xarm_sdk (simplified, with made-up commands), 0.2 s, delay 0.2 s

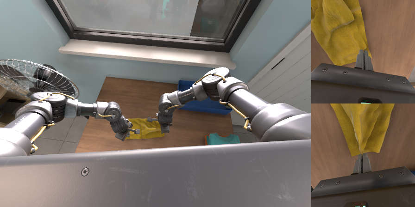R 365 -68 46, -1 0 -100, 100 6 -1, 2. L 337 166 42, 0 -1 -100, -88 48 0, 2. Base. Camera 115 -3 854, 48 -3 -88, -6 -100 0
right.set_servo_cartesian([364.9, -67.8, 46.2, -179.5, 0.0, 93.4])
right.set_gripper_position(17)
left.set_servo_cartesian([336.6, 165.9, 41.8, -179.9, -0.3, -118.8])
left.set_gripper_position(13)
base.move(0.0, 0.0, 0.0)

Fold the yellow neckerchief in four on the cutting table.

right.set_servo_cartesian([365.8, -68.1, 47.6, -179.6, 0.0, 93.3])
right.set_gripper_position(35)
left.set_servo_cartesian([338.1, 167.1, 43.9, -179.9, -0.4, -118.8])
left.set_gripper_position(0)
